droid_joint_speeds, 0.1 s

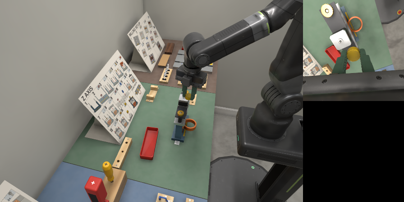R joints -20 16 102 0 62 130, 422 65 251, 0 0 -100, -94 35 0, 27. Torso joints 481. Base. Camera 388 728 811, 21 -71 -67, -96 -27 -2

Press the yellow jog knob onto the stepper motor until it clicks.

[0.16, 0.09, -0.01, 0.00, -0.08, -0.16, 1.00, 0.000, 0.000, 0.000, 0.00]
